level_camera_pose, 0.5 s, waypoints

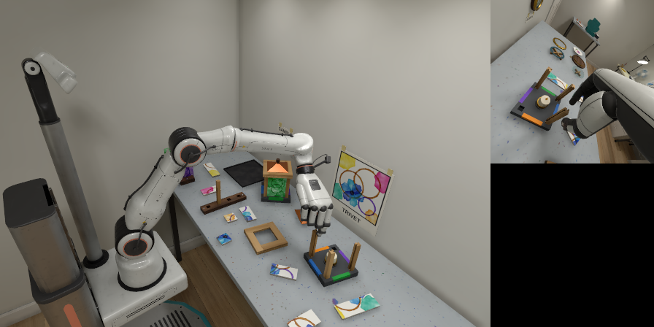R 263 733 807, -2 99 -10, 30 -9 -95, 22, tips 21 36 176, 22 97 178, 9 62 103, -14 57 92, -31 56 81. Base. Camera 903, 1 51 86, 100 -2 0
R566683452498599490530491405022t500500500i500500500m500500500r500500500l500500500 B500500500

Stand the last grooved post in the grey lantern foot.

R554659462498600492535493406023t500499500i500501500m500500503r500500502l501499503
